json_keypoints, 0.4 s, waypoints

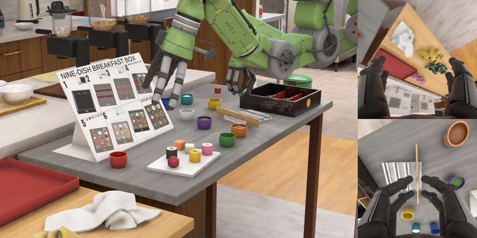R 485 -210 122, 0 0 -100, 33 94 0, 16, tips 19 -16 146, 18 16 147, -18 16 146, -18 -15 146. L 254 633 322, 27 26 -93, -69 72 0, 126, tips 18 74 147, 18 -74 147, -18 -74 147, -18 74 147. Base. Camera -494 1686 642, 53 -80 -28, -84 -55 0
{"right": {"points": [485.3, -209.9, 241.9, 478.9, -227.0, 121.9, 490.7, -193.0, 121.9], "thumb": [18.8, -16.1, 146.5], "index": [18.4, 15.9, 146.5], "middle": [-18.4, 15.7, 146.2], "ring": [-18.4, -15.3, 146.2]}, "left": {"points": [221.9, 602.2, 433.0, 203.7, 685.9, 321.6, 305.2, 580.8, 321.9], "thumb": [18.4, 74.0, 146.6], "index": [18.4, -74.1, 146.5], "middle": [-18.4, -74.1, 146.5], "ring": [-18.4, 74.1, 146.5]}, "base": [0.0, 0.0, 0.000]}

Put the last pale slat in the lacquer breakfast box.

{"right": {"points": [502.1, -217.6, 156.2, 497.2, -234.8, 36.2, 508.4, -200.6, 36.3], "index": [18.4, 16.2, 146.5], "middle": [-18.4, 15.8, 146.1], "ring": [-18.4, -14.8, 146.1]}, "left": {"points": [221.8, 602.4, 433.0, 203.6, 686.0, 321.6, 305.1, 580.9, 321.9]}, "base": [0.1, 0.1, 0.000]}
